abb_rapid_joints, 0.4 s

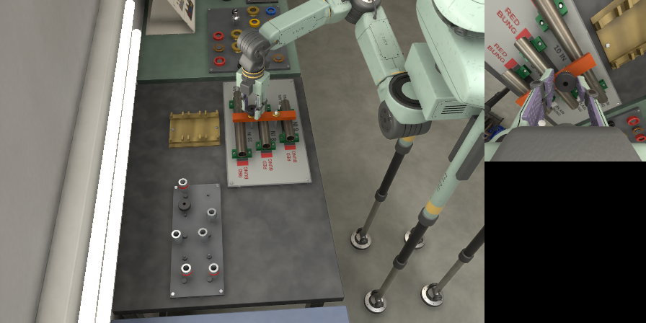R joints 83 112 -83 113 -67 87 156, 629 -164 97, 0 0 -100, 82 -57 0, 39. Torso joints 618. Base. Camera 717 838 1165, -3 -60 -80, -100 6 -1
MoveAbsJ [82.6,112.3,-83.0,113.2,-67.0,87.3,156.5], vmax, fine, tool0;
g_MoveTo 39.5;
Set_torso [618.0];
Set_base [0.0,0.0,0.0];

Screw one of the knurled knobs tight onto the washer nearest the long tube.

MoveAbsJ [81.6,106.3,-79.3,113.2,-70.8,92.8,108.8], vmax, fine, tool0;
g_MoveTo 44.1;
Set_base [0.1,-0.1,0.0];
